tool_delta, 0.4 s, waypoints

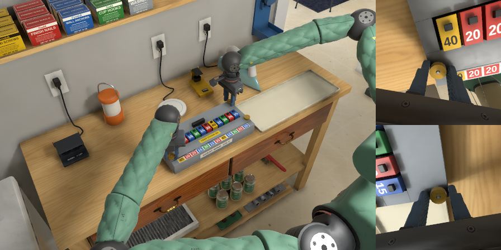R 153 995 1108, 0 100 0, -58 0 82, 33. L -97 997 803, -1 100 1, 100 1 8, 29. Base. Camera 1066, -2 72 70, 100 3 0

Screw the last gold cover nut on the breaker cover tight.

R500500500500500488505 L499502500499500489509 B500500500
